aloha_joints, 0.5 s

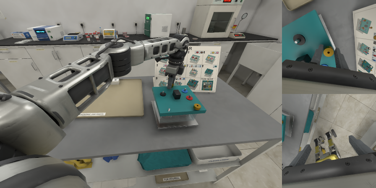R joints 139 57 -100 108 -53 111 -107, 330 -249 360, 0 0 -100, -29 -96 0, 110. L joints 94 11 -94 39 -86 91 116, 611 146 133, 0 0 -100, 100 -3 0, 33. Torso joints 415. Base. Camera 114 43 450, 68 39 -62, 50 -86 0
[1.634, 0.197, -1.635, 0.675, -1.493, 1.583, 2.019, 0.30, 2.435, 0.989, -1.741, 1.887, -0.931, 1.939, -1.865, 1.00, 0.415, 0.000, 0.000, 0.000]

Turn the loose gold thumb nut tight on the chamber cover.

[1.644, 0.192, -1.664, 0.669, -1.463, 1.575, 2.926, 0.30, 2.435, 0.988, -1.740, 1.885, -0.931, 1.940, -1.865, 1.00, 0.414, 0.000, 0.000, 0.000]
